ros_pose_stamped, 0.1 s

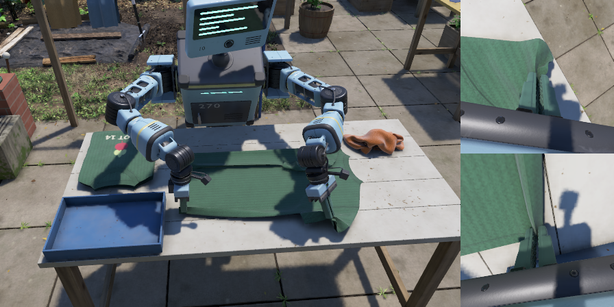R 627 -161 833, 8 -1 -100, 100 0 8, 6. L 729 319 872, 39 31 -87, 73 -68 9, 6. Base. Camera 1542 -71 1798, -78 6 -63, 8 100 0
right_pose: {position: {x: 0.6270, y: -0.1606, z: 0.8330}, orientation: {x: 0.708, y: 0.705, z: 0.024, w: 0.031}}
right_gripper: {position: 0.0057}
left_pose: {position: {x: 0.7286, y: 0.3187, z: 0.8720}, orientation: {x: -0.882, y: -0.394, z: -0.249, w: 0.062}}
left_gripper: {position: 0.0057}
base: {forward: 0.0000, left: 0.0000, turn_left: 0.000}

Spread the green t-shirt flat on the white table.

right_pose: {position: {x: 0.6216, y: -0.1609, z: 0.8410}, orientation: {x: 0.708, y: 0.704, z: 0.040, w: 0.046}}
right_gripper: {position: 0.0068}
left_pose: {position: {x: 0.7155, y: 0.3186, z: 0.8928}, orientation: {x: -0.864, y: -0.428, z: -0.259, w: 0.054}}
left_gripper: {position: 0.0070}
base: {forward: -0.0001, left: 0.0001, turn_left: 0.000}
